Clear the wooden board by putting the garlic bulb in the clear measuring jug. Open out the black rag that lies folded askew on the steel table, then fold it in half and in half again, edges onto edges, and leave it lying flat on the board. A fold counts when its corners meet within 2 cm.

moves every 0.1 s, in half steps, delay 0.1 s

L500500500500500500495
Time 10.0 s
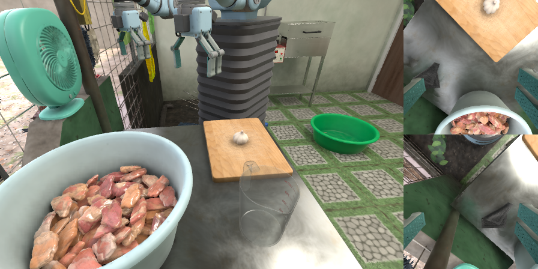C533 R436540448500600500576500435120e466501497 L494538391500600500576500435120e532495435

L512520507500498500500
L532552517500494500490
L542572523500490500500
L548578524500490500495
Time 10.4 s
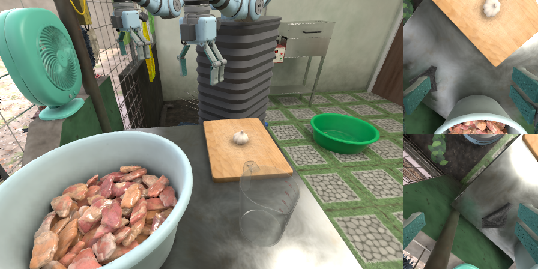C533 R436540448500600500576500435120e466501497 L499548394500600500579500438109e536507438

L548576524500490500500
L549576527501490498495
L549572527501488498500
L552570529501488498495
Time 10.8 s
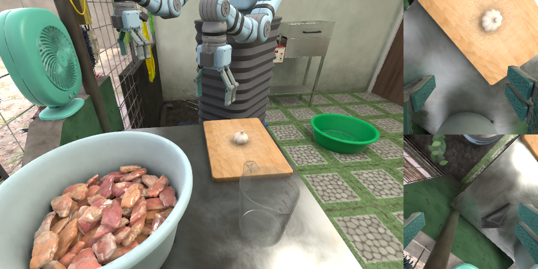C533 R436540448500600500576500435120e466501497 L510564399500600499584500445099e546522445

L558566532501488498500
L562562533502488501495
L564558534502488501500
L564554536501488498500
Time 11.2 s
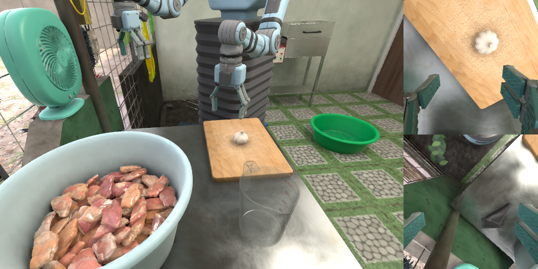C533 R436540448500600500576500435120e466501497 L523578406499600500588501453088e560533453

L548540529501490498500
L521516512
hold
hold
